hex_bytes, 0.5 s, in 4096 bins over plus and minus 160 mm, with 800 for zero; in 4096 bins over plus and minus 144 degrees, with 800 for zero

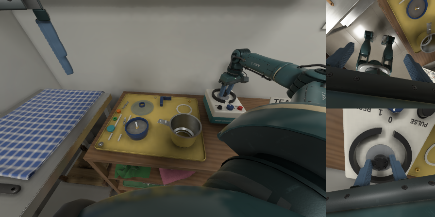R 356 395 571, 0 100 1, -92 0 -38, 39. L -212 80 161, 0 100 0, 82 0 57, 110. Base. Head -35 42. Camera 1305, 0 67 74, 100 0 0

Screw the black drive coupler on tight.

7FC8017FF7FF7FE737CB3800800800800800800000800800800800800
